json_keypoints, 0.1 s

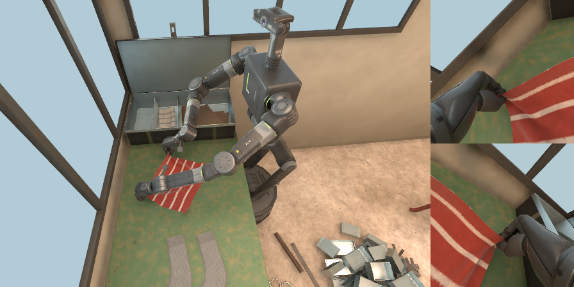R 536 -17 851, 13 -3 -99, 92 -38 13, 0, tips 15 42 124, 22 51 126, 6 48 126, -13 47 122, -28 49 109. L 682 215 850, 10 -9 -99, -90 43 -13, 0, tips 14 -47 123, 23 -53 126, 3 -48 126, -12 -47 122, -27 -49 110. Base. Camera 470 848 1933, -15 -62 -77, -97 24 0
{"right": {"points": [520.3, -14.3, 969.9, 526.8, -13.6, 849.6, 545.1, -21.2, 852.3], "thumb": [15.5, 41.6, 124.2], "index": [21.8, 50.6, 125.8], "middle": [6.1, 47.9, 126.2], "ring": [-12.9, 47.3, 121.8], "little": [-27.8, 49.2, 109.4]}, "left": {"points": [670.5, 225.7, 968.6, 673.4, 219.7, 848.3, 691.3, 211.2, 850.9], "thumb": [14.3, -47.2, 122.7], "index": [22.6, -52.7, 126.4], "middle": [3.5, -47.6, 126.2], "ring": [-12.5, -46.8, 122.0], "little": [-27.4, -49.3, 109.5]}, "base": [0.0, 0.0, 0.000]}

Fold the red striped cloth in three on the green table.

{"right": {"points": [526.3, -16.9, 957.2, 533.6, -17.9, 837.0, 551.7, -25.9, 839.8], "thumb": [20.8, 79.6, 102.1], "index": [18.7, 28.2, 114.7], "middle": [4.7, 35.8, 119.2], "ring": [-12.9, 47.8, 121.5], "little": [-27.8, 49.4, 109.4]}, "left": {"points": [677.0, 220.4, 956.4, 682.1, 215.5, 836.2, 700.1, 207.3, 839.0], "thumb": [20.3, -79.1, 103.5], "index": [18.7, -27.7, 114.8], "middle": [5.5, -35.9, 119.5], "ring": [-12.5, -47.2, 122.0]}}
